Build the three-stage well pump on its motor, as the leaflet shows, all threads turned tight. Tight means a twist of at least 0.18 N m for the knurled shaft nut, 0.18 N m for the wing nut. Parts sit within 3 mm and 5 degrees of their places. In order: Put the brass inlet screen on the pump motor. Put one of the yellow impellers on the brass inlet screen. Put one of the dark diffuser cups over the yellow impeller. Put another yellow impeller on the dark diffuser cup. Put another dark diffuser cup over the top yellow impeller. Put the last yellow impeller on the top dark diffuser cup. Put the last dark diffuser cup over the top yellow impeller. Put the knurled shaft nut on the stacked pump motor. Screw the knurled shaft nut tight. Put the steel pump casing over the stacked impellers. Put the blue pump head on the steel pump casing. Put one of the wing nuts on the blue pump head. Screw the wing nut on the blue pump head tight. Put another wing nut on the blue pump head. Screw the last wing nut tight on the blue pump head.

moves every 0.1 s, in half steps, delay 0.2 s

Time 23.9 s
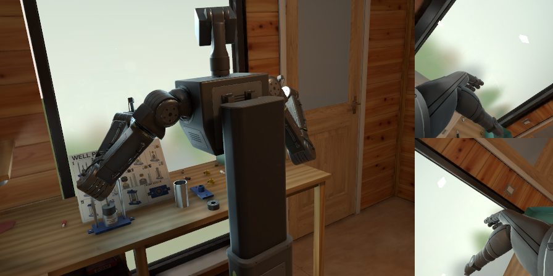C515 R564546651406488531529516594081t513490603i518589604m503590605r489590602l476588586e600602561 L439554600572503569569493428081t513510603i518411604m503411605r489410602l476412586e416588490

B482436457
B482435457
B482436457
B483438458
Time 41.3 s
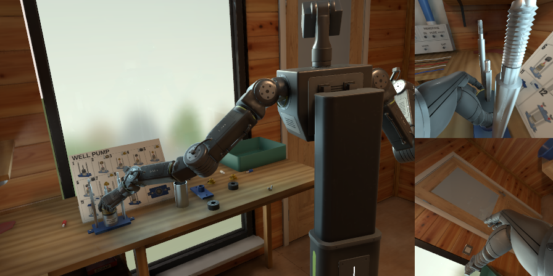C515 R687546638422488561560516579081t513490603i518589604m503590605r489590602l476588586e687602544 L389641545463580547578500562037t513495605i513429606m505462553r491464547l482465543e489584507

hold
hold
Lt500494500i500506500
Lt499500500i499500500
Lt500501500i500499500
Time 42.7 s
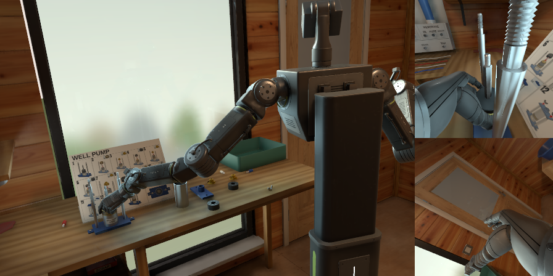C515 R687546638422488561560516579081t513490603i518589604m503590605r489590602l476588586e687602544 L390641545463580547578500562043t513499605i513425606m505462552r491464547l482465543e490585506

L550442451500502502500t499489500i499509500e536482407
L563428463500506502500i499503500e539474403
L577418488500514500500t500498500i500503500e544472408
L590416516500522500500t500498500e544472416
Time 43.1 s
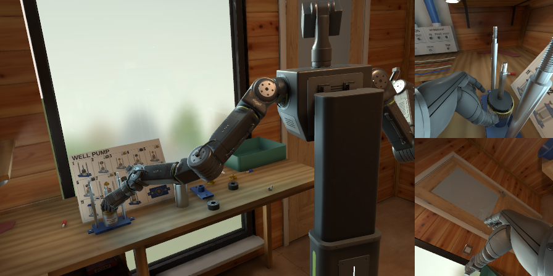C515 R687546638422488561560516579081t513490603i518589604m503590605r489590602l476588586e687602544 L395636539463580547578500563031t513492605i513432606m505464562r491466554l482467550e493583496

L602422540500528500500t500500499i500504499e541476431
L608432557500532500500t501493499i501509498m500500498r500500499l501500499e536478442
L611444569502534500500t500499500i500501500m499500500r500500501l501500500e531482456
L610454577502536500500i500497500m500500501e532498472
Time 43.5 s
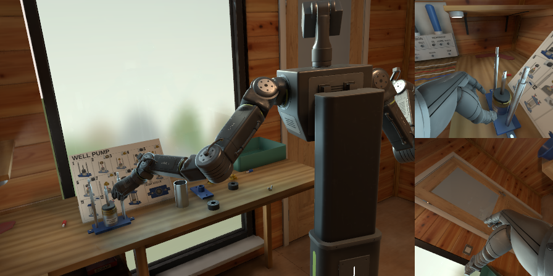C515 R687546638422488561560516579081t513490603i518589604m503590605r489590602l476588586e687602544 L411622540468580551585500553025t512488604i513436605m505463562r491466555l482467550e502578479

L610462583502538500500m500500501e533512484
L610470585502538500500e527514492
L609476590502540500500e516510496
L610484591502540500500e504504501
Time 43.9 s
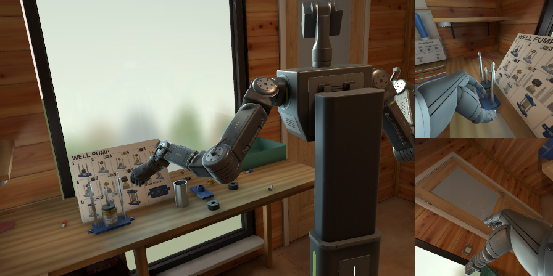C515 R687546638422488561560516579081t513490603i518589604m503590605r489590602l476588586e687602544 L429614552478580556593500536024t513486605i513435605m505463563r491466556l482467550e507579476

L608490594502540500500e496504507
L609494596502538500500e489506513
L607500596502538500500e484510520
L607506596502538500500e480512527
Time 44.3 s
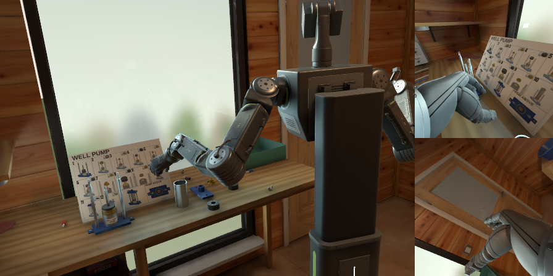C515 R687546638422488561560516579081t513490603i518589604m503590605r489590602l476588586e687602544 L447612567490579560599500515025t513487605i513435605m505463562r491466556l482467550e507580477

L605512597502538500500e477516534
L605516597502538500500e475520543
L603520597502538500500e475524551
L603526597501538498500e474526557
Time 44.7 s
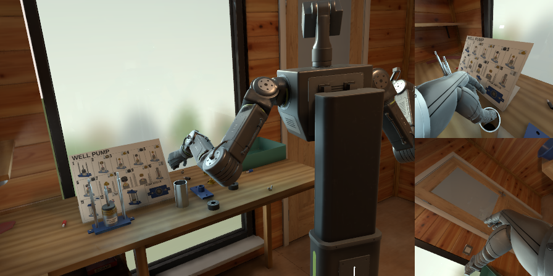C515 R687546638422488561560516579081t513490603i518589604m503590605r489590602l476588586e687602544 L464613583503579561600501495025t513487605i513435605m505463562r491466556l482467550e504583482

L601530598501538498500e476530565
L600536596502536500500e481534570
L598542596502536500500
L598546594502534500500
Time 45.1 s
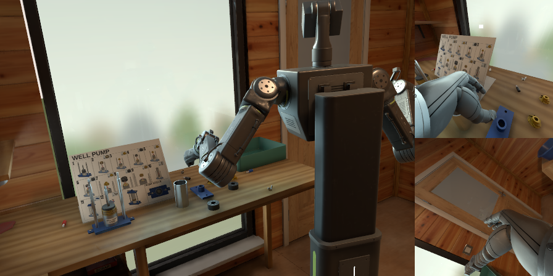C515 R687546638422488561560516579081t513490603i518589604m503590605r489590602l476588586e687602544 L479616596514579560597500477025t513487605i513435605m505463562r491466556l482467550e501586489

L596550595502534500500
L594556593502532500500
L591562592502532500500
L589570590502530500500
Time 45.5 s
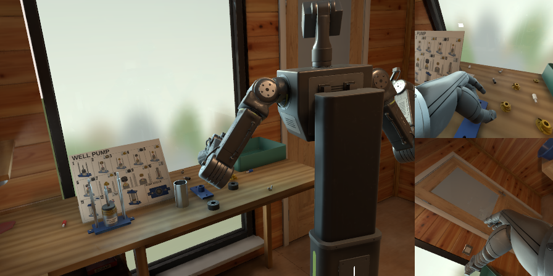C515 R687546638422488561560516579081t513490603i518589604m503590605r489590602l476588586e687602544 L495624611525578557592500460025t513487605i513435605m505463562r491466556l482467550e501593501

L583574583500526500500e527536582
L573576575500522500500
L560568562500516500500
L543558545500512500500
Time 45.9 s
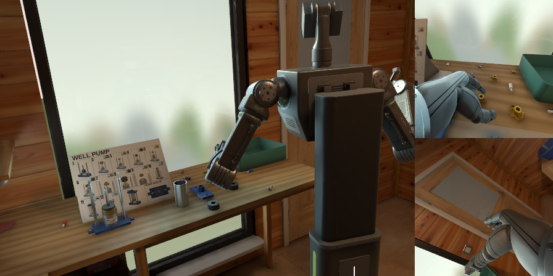C515 R687546639422488561560516579081t513490603i518589604m503590605r489590602l476588586e687602544 L512636627535578552583500444025t513487605i513435605m505463562r491466556l482467550e507602518

L527540529
hold
hold
L500502500
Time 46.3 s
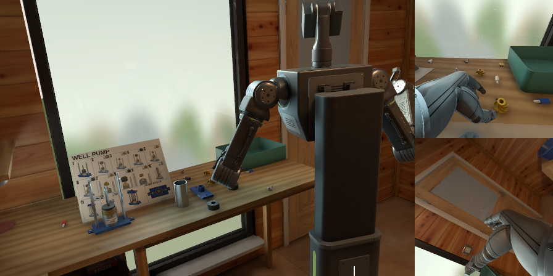C515 R687546639422488561560516579081t513490603i518589604m503590605r489590602l476588586e687602544 L518645634538578550580500439025t513487605i513435605m505463562r491466556l482467550e510604523

hold
hold
hold
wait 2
L497500497
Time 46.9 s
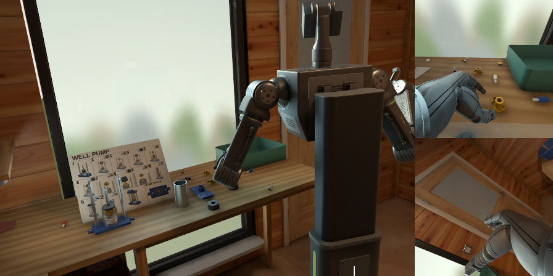C515 R687546639422488561560516579081t513490603i518589604m503590605r489590602l476588586e687602544 L519646635538578550579500439025t513487605i513435605m505463562r491466556l482467550e511605524

hold
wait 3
L498504509
L497510521
L503520532
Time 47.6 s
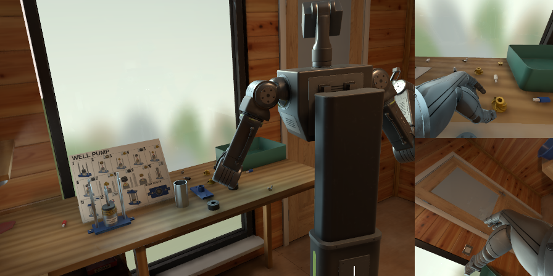C515 R687546639422488561560516579081t513490603i518589604m503590605r489590602l476588586e687602544 L519646635538578550579500439025t513487605i513435605m505463562r491466556l482467550e511605524

L512530534
L517530531
L518528525
L517524519
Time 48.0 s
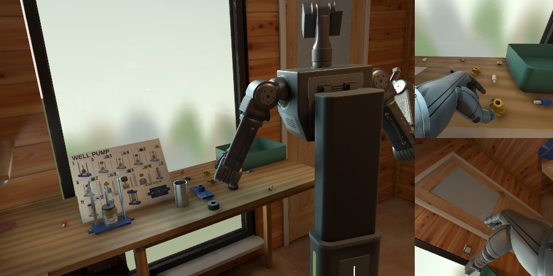C515 R687546639422488561560516579081t513490603i518589604m503590605r489590602l476588586e687602544 L519650640538578549579500439025t513487605i513435605m505463562r491466556l482467550e514606530

L513522513
L508514508
hold
hold
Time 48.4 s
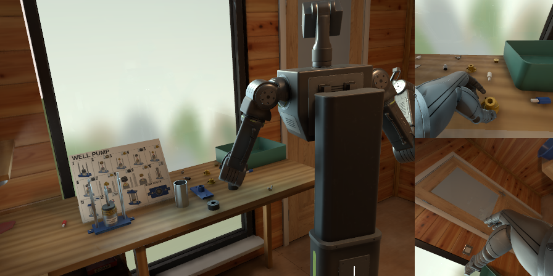C515 R687546639422488561560516579081t513490603i518589604m503590605r489590602l476588586e687602544 L522654644538578550579500439025t513487605i513435605m505463562r491466556l482467550e517607533

hold
hold
Lt500493500i500505500
Lt500488500i500511500
Lt500487500i500511500
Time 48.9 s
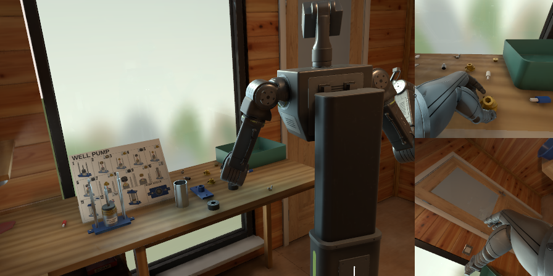C515 R687546639422488561560516579081t513490603i518589604m503590605r489590602l476588586e687602544 L522655644538578550579500439024t513486605i513435605m505463562r491466556l482467550e518607534

Lt500495500i500509500
Lt500496500i500504500
Lt500498499i500501500
Lt501493498i501504499m500500499r500500499l500500499
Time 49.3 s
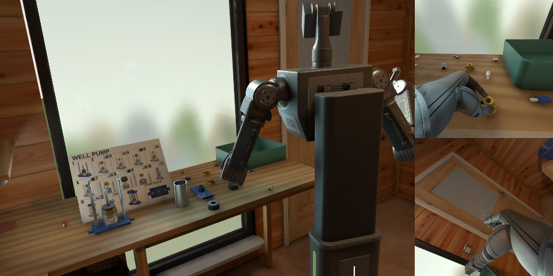C515 R687546639422488561560516579081t513490603i518589604m503590605r489590602l476588586e687602544 L522655644538578550579500439009t513476605i513446605m505463562r491466556l482467550e518607534

Lt501489496i501509497m500500497r500500497l500500498
L500496498t501489497i501511497
L500492498i502512496m500500497l501500498
L498478499502498500500m500500497r500500498l501500498
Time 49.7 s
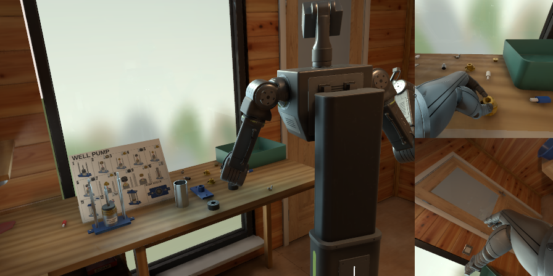C515 R687546639422488561560516579081t513490603i518589604m503590605r489590602l476588586e687602544 L522655644538578550579500439006t513473604i513446605m505463561r492466554l482467549e518607534

L497462497t501490497r500500498
L491438490t501489497i501510497m500500497r500500498l500500498e474490487
L483412479500496500500e460484479
L468394467500494500500m500500497r500500498l500500498
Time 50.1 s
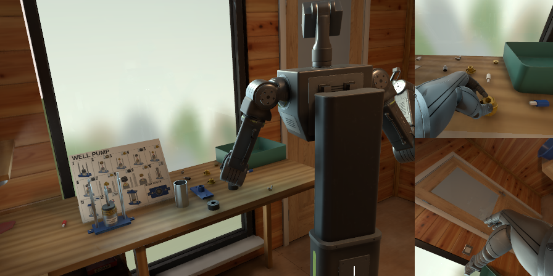C515 R687546639422488561560516579081t513490603i518589604m503590605r489590602l476588586e687602544 L522651644538578550580500440006t512473604i514447605m505463557r492466552l483467547e517607533

L452386452500490500500
L438392436500488500500
L427400427500486500500m500499498r500499498l500499498
L419412418500484500500
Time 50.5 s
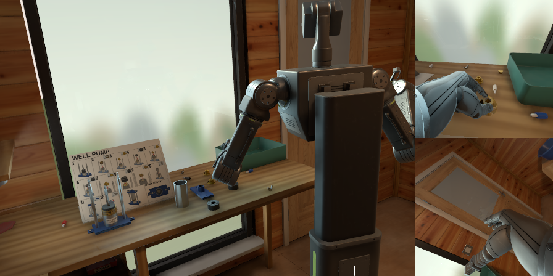C515 R687546639422488561559516579081t513490603i518589604m503590605r489590602l476588586e687602544 L515632637535578552583500444005t512473604i513447605m505463554r492466550l482467545e508603526

L412420412500482500500e443450421
L408430406500480500500e447444414
L406438405500480500500t502489497r500499499l500499500
L404446403500480500500
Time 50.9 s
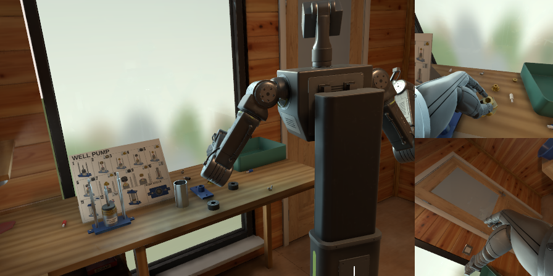C515 R687546639422488561559516579081t513490603i518589604m503590605r489590602l476588586e687602544 L501619624530578555588500452006t512473604i513447605m505462553r492465548l482466543e499596513

L401452402500480500500
L399456400500478500500
L399460400500478500500
L399462400500478502500e511450415
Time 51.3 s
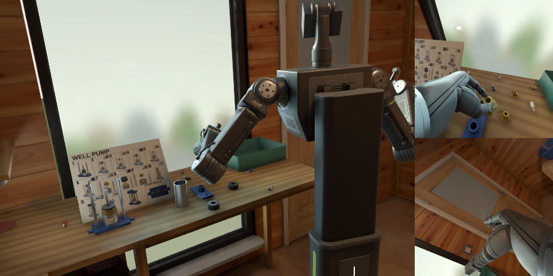C515 R687546638422488561559516579081t513490603i518589604m503590605r489590602l476588586e687602544 L485611608524578558593500462006t513473604i513447605m505462553r492464547l482465543e495587498

L396466399500478502500e516452420
L394468399500478502500e522456425
L394472397500476500500e524462435
L392474398500476500500e533478447
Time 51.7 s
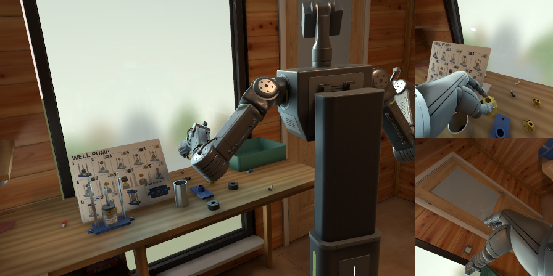C515 R687546638422488561559516579081t513490603i518589604m503590605r489590602l476588586e687602544 L469605592517578561596500473006t513473604i513447605m505462553r492464547l482465543e497579485

L392476398500476500500e540496460
L392478398500476502500e545516473
L392482398500476502500e534512480
L392484398500476502500e526516490
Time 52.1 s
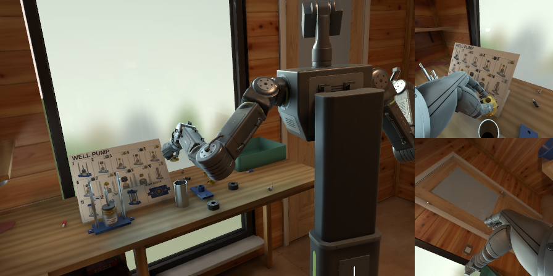C515 R687546638422488561560516579081t513490603i518589604m503590605r489590602l476588586e687602544 L454601579511577562599499484006t513473604i513447605m505462553r492464547l482465543e501576478

L392484398500476500500e518514498
L390486400500476500500
L390490400500476500500
L389492403498476500500
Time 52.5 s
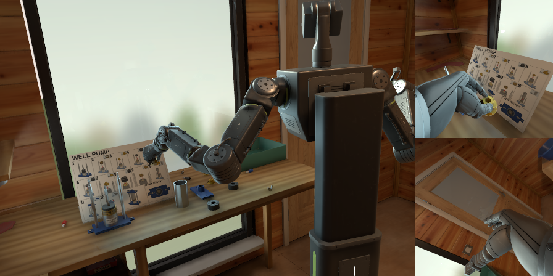C515 R687546638422488561560516579081t513490603i518589604m503590605r489590602l476588586e687602544 L434598561502577563600499497006t513473604i513447605m505462553r492464547l482465543e506578476

L387494403499476502500
L386496406499476502500e469478507
L384500408500474502500e464478514
L384508418500474502500e456478523
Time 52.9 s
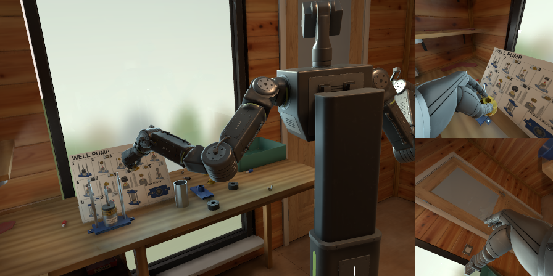C515 R687546638422488561559516579081t513490603i518589604m503590605r489590602l476588586e687602544 L418597547495578563600499508006t513473604i513447605m505462553r492464547l482465543e504576476

L388516432500476500500
L406524456498480500500
L430528481498486500500
L459524499499490502500
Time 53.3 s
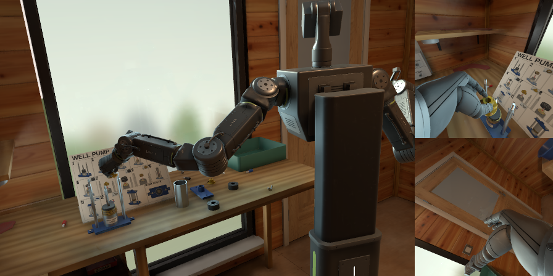C515 R687546638422488561559515579081t513490603i518589604m503590605r489590602l476588586e687602544 L399598535488577562598499521006t513473604i513447605m505462553r492464547l482465543e497573479

L480516503
hold
hold
hold
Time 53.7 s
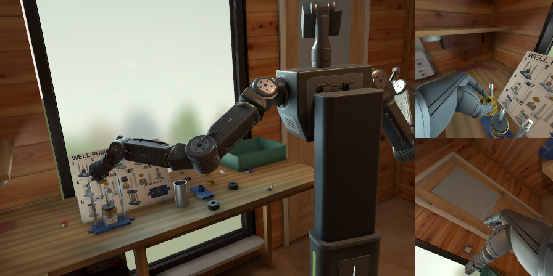C515 R687546638422488561560516579081t513490603i518589604m503590605r489590602l476588586e687602544 L392602534484578561597500525006t513473604i513447605m505462553r492464547l482465543e492572485

L500498500
L500500502500498500500t503490497i501511496r499499499
L497502515500494500500
L497506530500490500500
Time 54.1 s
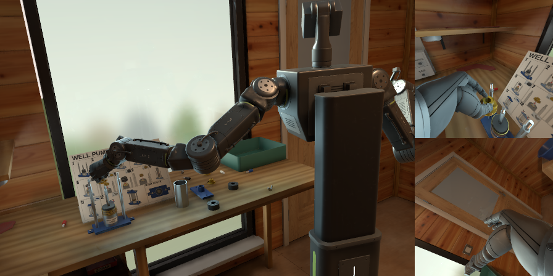C515 R687546638422488561560516579081t513490603i518589604m503590605r489590602l476588586e687602544 L392602534483578561597500526006t513473604i513447605m505462553r492464547l482465543e492572485

L494510545500486500500
L493514549500484500500
L493520549500484500500t500490497
L494526543500486500500
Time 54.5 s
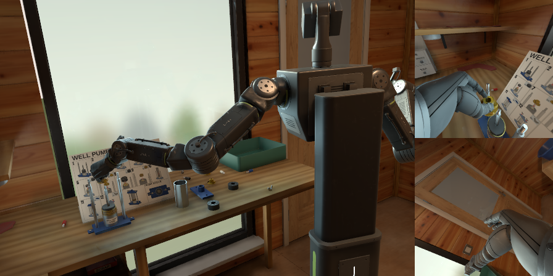C515 R687546638422488561560516579081t513490603i518589604m503590605r489590602l476588586e687602544 L391604540480578560595500532006t515473604i513447605m505462553r491464547l482465543e490574489

L496530528
L499532513
L501532504
L502530500
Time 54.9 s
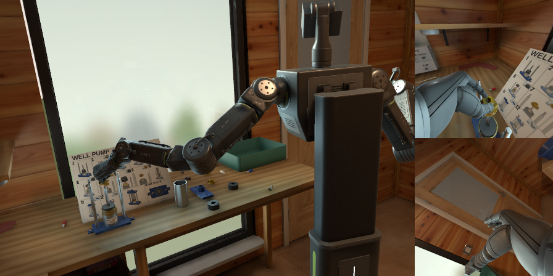C515 R687546638422488561560516579081t513490603i518589604m503590605r489590602l476588586e687602544 L389609545476578558592500538006t514473604i513447605m505462553r491464547l482465543e489576493

L502528500e501504504
L502524500e500502502
L502522500
L502520500
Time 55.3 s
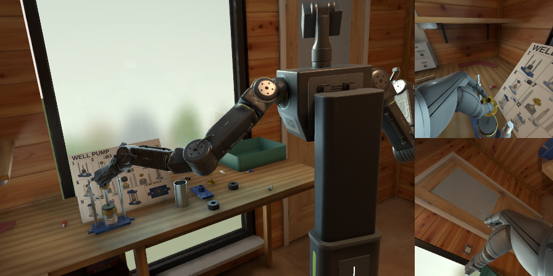C515 R687546638422488561560516579081t513490603i518589604m503590605r489590602l476588586e687602544 L389613545476578558592500538006t514473604i513447605m505462553r491464547l482465543e489578494

L502512500t500489497
L502506500
hold
hold
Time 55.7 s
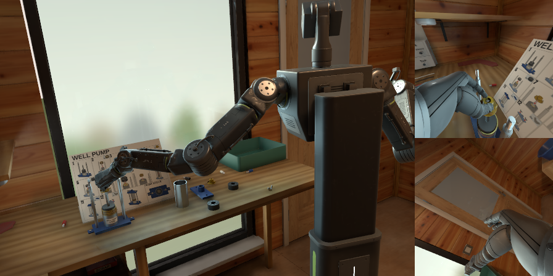C515 R687546638422488561560516579081t513490603i518589604m503590605r489590602l476588586e687602544 L389616545476578558592500538006t513473604i513447605m505462553r491464547l482465543e489578495

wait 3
L502498500
hold
L504498499
hold
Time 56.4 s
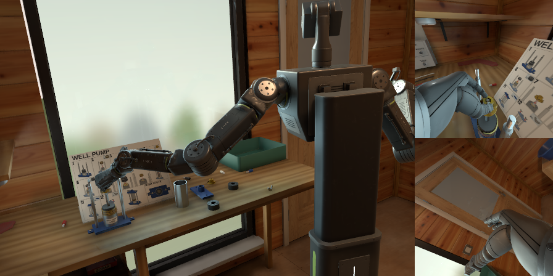C515 R687546638422488561560516579081t513490603i518589604m503590605r489590602l476588586e687602544 L390617545476578558592500538006t513473604i513447605m505462553r491464547l482465543e489578495

hold
hold
L502516500
L502536500
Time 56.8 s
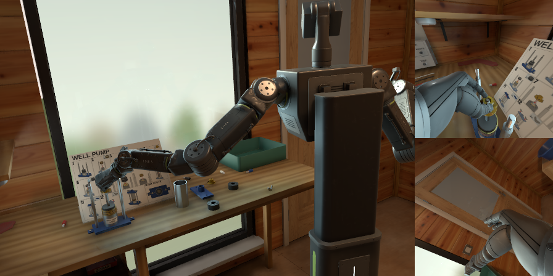C515 R687546638422488561560516579081t513490603i518589604m503590605r489590602l476588586e687602544 L390617545476578558592500538006t513473604i513447605m505462553r491464547l482465543e490578495

L502552500
L502558500
L502558500
L502552500
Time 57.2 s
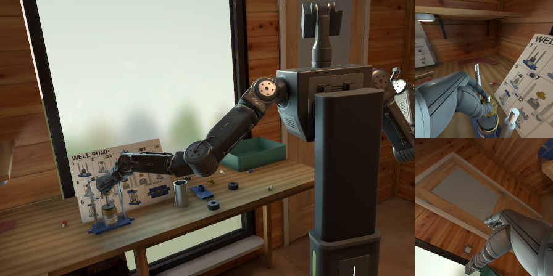C515 R687546638422488561560516579081t513490603i518589604m503590605r489590602l476588586e687602544 L390622545476578558592500538006t513473604i513447605m505462553r491464547l482465543e490581497

L502542500
L502530500
L502518500
hold
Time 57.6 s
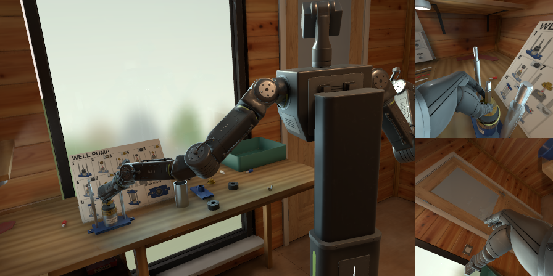C515 R687546638422488561560516579081t513490603i518589604m503590605r489590602l476588586e687602544 L390631545476578558592500538006t513473604i513447605m505462553r491464547l482465543e490583500

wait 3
Lt500495499i501506499
Lt500501500i500501500
Li500499500
Lt500502500i500499500
Lt500502500i500498500
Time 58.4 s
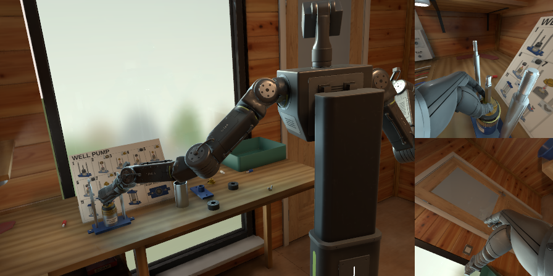C515 R687546638422488561560516579081t513490603i518589604m503590605r489590602l476588586e687602544 L390632545476578558592500538007t513474605i513446605m505462553r491464547l482465543e490583501

Lt500503500i500497500
Lt500507500i500493500m500501504r500501503l500501502
Lt500507500i500495500m500500505l501502503
Lm500500505r500502506l501502505
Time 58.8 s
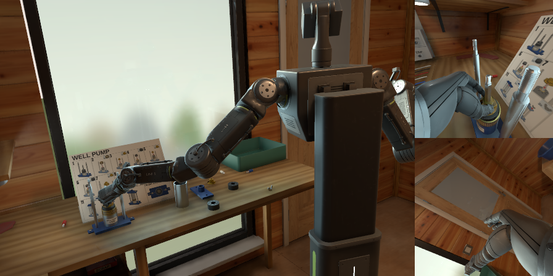C515 R687546638422488561560516579081t513490603i518589604m503590605r489590602l476588586e687602544 L390633545476578558592500538011t513477605i513443605m505462553r491464547l482465543e490583501

Lm500500505r500500503l500500503
L504492491m500500504r500500503l500500503
L511482477m500501504
L519470459t500505500i500495500r500500502
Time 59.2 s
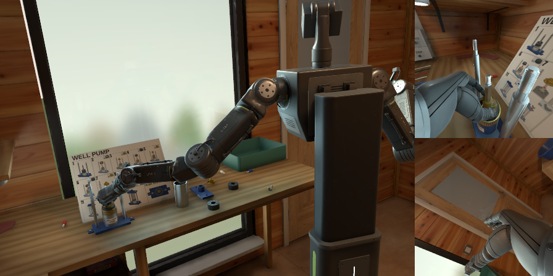C515 R687546638422488561560516579081t513490603i518589604m503590605r489590602l476588586e687602544 L390633545476578558592500538019t513482605i513439605m505463558r491466552l482467547e490583501

L526458443t500511500i500489500l500500501e524482435
L538448442500502500500t500516500i500484500
L557438454500508500500t500513500i500487500l501500501
L582438481500516500500r500501501
